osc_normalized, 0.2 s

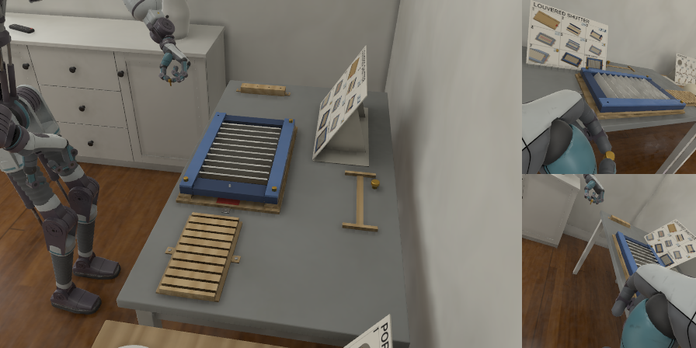R 350 -428 987, 0 0 -100, 47 88 0, 29, tips 24 24 134, 24 93 136, 9 55 93. L 409 317 916, -12 -74 -66, -99 15 1, 1, tips 24 -42 134, 27 -71 136, 9 -56 79. Base. Camera 1044 -1325 1736, -13 80 -59, 99 17 0

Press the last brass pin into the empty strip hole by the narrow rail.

[0.031, 0.051, -0.009, 0.000, 0.000, 0.000, 0.50, 0.000, 0.000, 0.000, 0.000, 0.000, 0.000, 0.000, 0.000, 0.000, 0.042, -0.026, -0.001, 0.006, 0.001, 0.006, 0.99, 0.000, 0.000, 0.000, 0.000, 0.000, 0.000, 0.000, 0.000, 0.000, 0.000, 0.000, 0.000]
